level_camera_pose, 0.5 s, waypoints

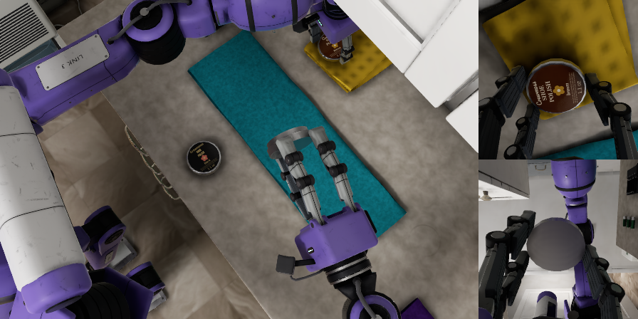R 86 669 197, -38 0 92, -24 97 -10, 66. L 220 940 538, 16 99 6, 49 -2 -87, 68. Camera 986, 0 96 27, 100 -1 0
R522667299462500592476597490066 L555735385516599506549498413068

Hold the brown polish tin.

R522667299462500592476597490053 L555735384516599506549497413081
